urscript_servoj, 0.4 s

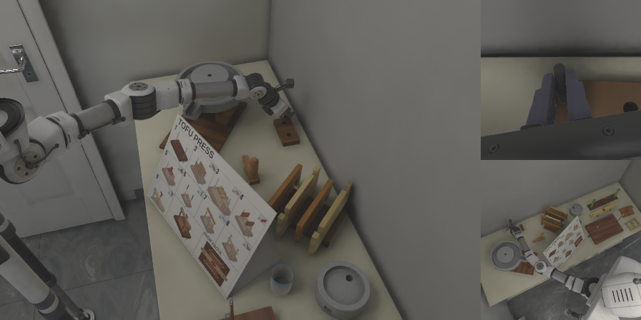R joints -14 76 87 40 111 43 -15, 1060 -111 53, 61 -17 -77, -27 -96 -1, 12. Torso joints 686. Base. Camera 206 -776 1020, 45 48 -75, 73 -68 0
servoj([-0.2440, 1.3350, 1.5126, 0.6899, 1.9401, 0.7550, -0.2646])
rq_move(226)
set_torso([0.686])
set_base([0.000, 0.000, 0.0000])

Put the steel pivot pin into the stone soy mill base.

servoj([-0.4065, 1.4119, 1.4428, 0.9028, 1.7935, 0.8831, -0.0172])
rq_move(254)
